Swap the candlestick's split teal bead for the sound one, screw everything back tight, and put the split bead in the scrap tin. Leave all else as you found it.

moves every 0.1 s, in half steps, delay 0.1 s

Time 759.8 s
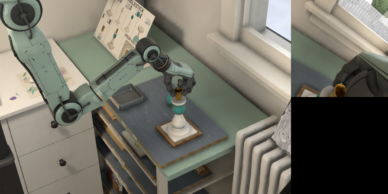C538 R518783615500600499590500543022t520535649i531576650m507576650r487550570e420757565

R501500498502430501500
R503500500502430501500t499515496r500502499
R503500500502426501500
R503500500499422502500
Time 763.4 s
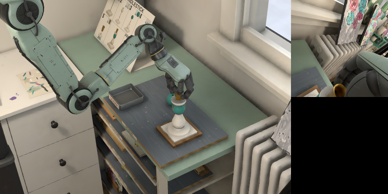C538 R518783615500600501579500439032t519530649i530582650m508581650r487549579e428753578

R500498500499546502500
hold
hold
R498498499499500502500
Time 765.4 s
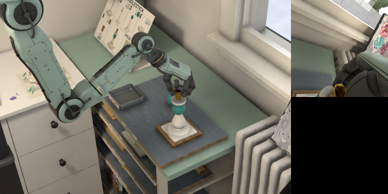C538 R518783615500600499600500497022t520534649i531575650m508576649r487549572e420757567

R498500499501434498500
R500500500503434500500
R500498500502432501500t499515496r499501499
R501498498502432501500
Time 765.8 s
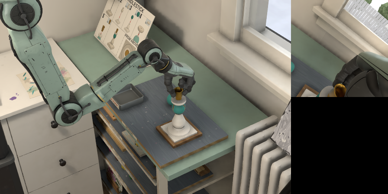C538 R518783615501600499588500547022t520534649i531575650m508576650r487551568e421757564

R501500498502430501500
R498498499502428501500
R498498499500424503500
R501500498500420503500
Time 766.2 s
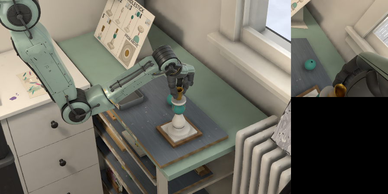C538 R518782615501600500547500588022t520534649i531575650m508576650r486551568e430755564

R501500498499416502500
R501498498499412502500
R500498500500418503500
R500498500500430503500
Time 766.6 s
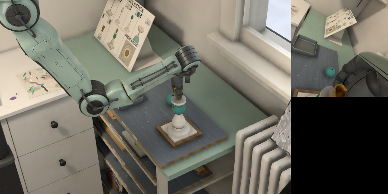C538 R518783615501600500494500600022t519534649i531575650m508576650r486551568e447748567

R501498498500452503500
R500498500499480502500
hold
hold
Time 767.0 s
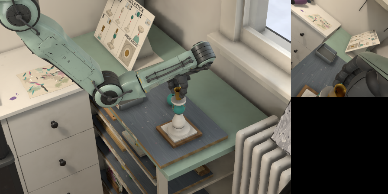C538 R518783615500600501451500587022t519534649i531575650m508576650r486551568e456743570

R501498498500504500500t499510497i499494498m500495498
R500498500500514500500t500503500i500498500m500498500
R498500499500544500500t500499500i500501500m500501500
R498500499500572500500
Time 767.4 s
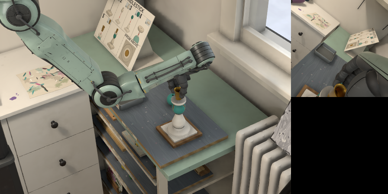C538 R518782615500600500455500589023t519534649i531576650m508576650r486551568e455744569

R498500499500584500500t501500500
R500500500500588500500t501499500i500501500m500501500
R500500500500584500500t500497500i500503500m500503500
R500500500500580500500i500504500
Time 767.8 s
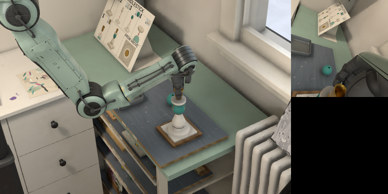C538 R518782615500600500514500599026t519532649i531577650m508578650r486551568e440751565

R500502500501576498500r500500501
R499502502500574497500t501500500m500501500r500498505
R497500500498570499500t500501500m500501500r501497508
R498500499498568499500r501497508
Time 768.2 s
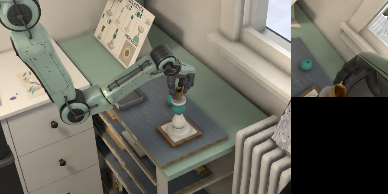C538 R518782615499600501561500579032t519530649i531581650m508581650r486551568e426756564

R500502500498568499500r500499506
R502502501498566499500r500500504
R499502502498566499500
R499502502498566499500
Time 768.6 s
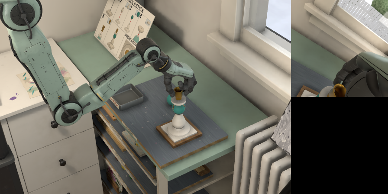C538 R518782615500600501595500532032t519531649i531581650m508582650r486548578e420757565

R499502502497568500500r500500501
R500500500499572502500
R502500501499574502500
R499502502499578502500
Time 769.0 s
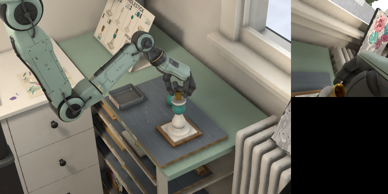C538 R518782615500600501599500487032t519531649i531581650m508582650r487548579e422756570

R499500502497582500500
R500500500497578500500
R500500500498570503500
R499498502498546503500
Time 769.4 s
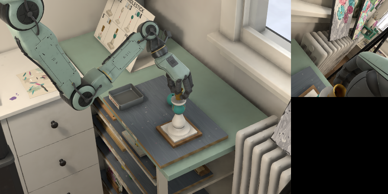C538 R518782615501600501570500428032t519531649i531581650m508582650r487548580e431752580

hold
R500500500499502502500
hold
Rt500502500i499498500m500498500
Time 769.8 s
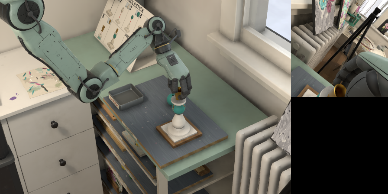C538 R518782615500600500554500416032t519531649i531581650m508582650r487548580e435749585

Rt500505500i499495500m500495500
R500500500500498500500t500505500i500494500m500495500
R500500500500496500500t500501500i500494500m500494500
R500500497500496500500i500499500m500494500
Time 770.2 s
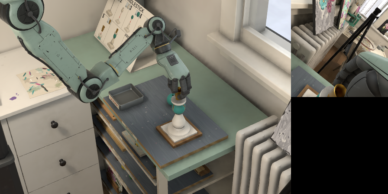C538 R518782615500600500554500416025t519533649i531577650m508578650r487548580e435749585

R500500497500492500500t501506499i499497499m500498499r500500499
R500502500500484500500t501514497i499495498m500497498r500500497
R499502502500460500500t501519495i499493498m500495497r500500496
R500500500500434500500
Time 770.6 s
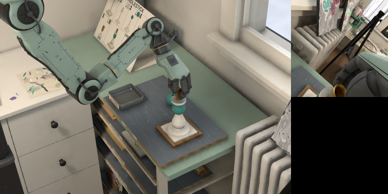C538 R518782615500600500559500419024t520532649i530576650m508575650r487548579e434750583

R501500498500422500500i499492497m500493497r500500497
R501500498501422498500r500500497
R501500498503422500500i499491498r500500497
R500500500501426498500i499492498r500501497
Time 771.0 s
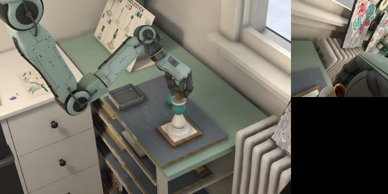C538 R518782615500600499590500456022t520534649i531576650m508576650r487548575e425755573

R500500500501430498500r500501497
R500500500501432498500
R500500500503432500500r500501497
R500500500502434501500
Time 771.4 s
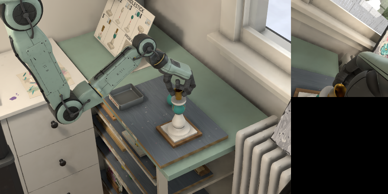C538 R518782615500600499599500517022t520534649i531576650m508576650r487549571e420757566

R500500500500434500500
R500500500500432500500t500516496r500502499
R500500500502432501500
R500500500502430501500
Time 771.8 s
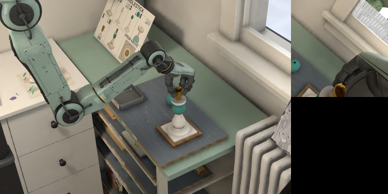C538 R518782615500600499578500563022t520535649i531576650m508576650r486551568e423757564

R501500498502428501500
R501500498502424501500
R500500500502420501500
R500500500499416502500
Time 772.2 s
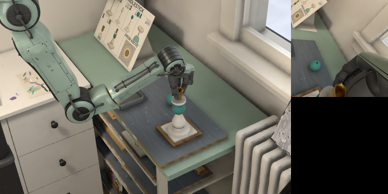C538 R518782615501600500533500594022t519535649i531576650m508576650r486552568e434754564

R500500500499412502500
R500500500500418503500
R500498500500430503500
R500498500499454502500
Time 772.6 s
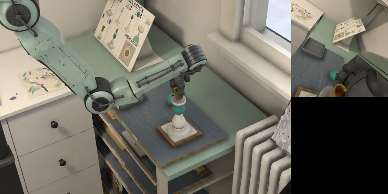C538 R518782615501600500470500595022t519535649i531576650m508576650r486552568e451746568

R500498500499480502500
hold
hold
R500500500500506500500t501512497i499494498m500495498
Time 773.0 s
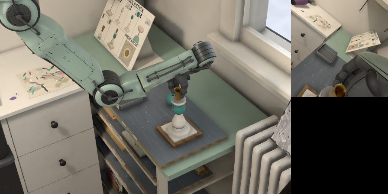C538 R518782615500600500450500587022t519535649i531576650m508576650r486552568e456743570

R500500500500516500500t500503499i500498499m500498499
R498500499500544500500t500499500i500501500m500501500
R498500499500572500500
R498500499500584500500t501499500i500501500m500501500
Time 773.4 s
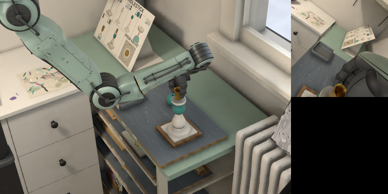C538 R518782615500600500466500594024t518533649i531577650m508577650r486552568e452745568

R500500500498586499500i500501500
R500500500498584499500t501497500i500503500m500503500
R500500500501580498500i500504500m500504500
R500502500501578498500
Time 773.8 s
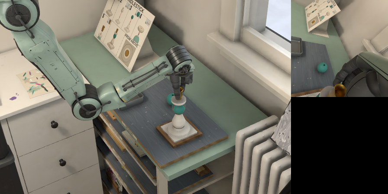C538 R518782615499600499529501596028t519532649i531579650m508579650r486552568e436753565

R499502502498574499500r500498505
R499500502498570499500i499500500r500499506
R500500500500568497500r500499506
R500500500500568497500t500501500m500499500r500499506
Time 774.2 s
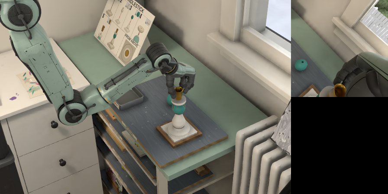C538 R518782615499600500576501565033t519530649i531582650m508582650r487550572e424756564

R500500500498566499500r500498505
R499502502497566500500r500498504
R499502502497566500500
R500500500498568499500r500500501
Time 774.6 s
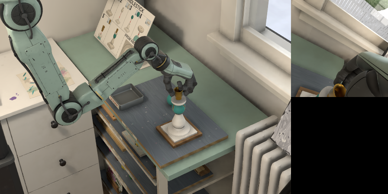C538 R518782615500600501598500520032t520531649i530582650m508581650r487549578e420757566

R500500500498572499500r500500501
R500500503497574500500
R500502503499578502500
R502500501499582502500
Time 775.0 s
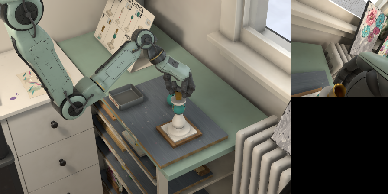C538 R518782615500600501596500473031t520531649i530581650m508581650r487548580e423755572

R500500500499578502500
R499498502498570503500
R499498502496544502500
R500498500497516500500
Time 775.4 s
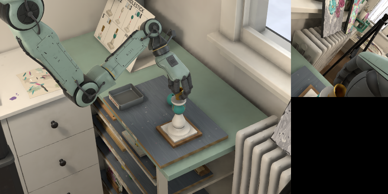C538 R518782615501600501565501424032t520531649i530581650m508581650r487548580e433750583

hold
hold
Rt500502500i500499500m500498500
R500502500500498503500t500505500i500495500m500495500
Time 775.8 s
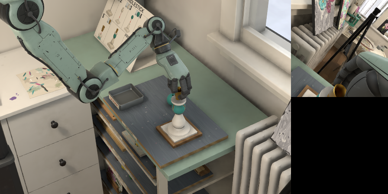C538 R518782615501600500554500416032t520531649i530581650m508581650r487548580e435749585

R500502500502496501500t500506500m500494500
R501500498500496500500t500500499i500495500m500494500
R500500497500490500500t500499500m500499500
R500500500500480500500t500508498i500498499m500497498r500500499
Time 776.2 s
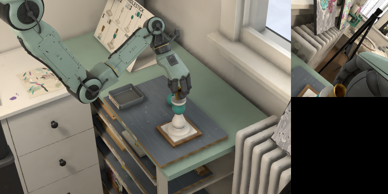C538 R518782615500600500555500417025t519533649i531578650m508577650r487548580e435750584

R500500500500454500500t501515497i499496499m499496498r500500497
R499500502500430500500t501519495i499494498m499494497r500500496
R498498499501422498500m500493497r500500496
R500500497501422498500t500516496i499493498r500500496
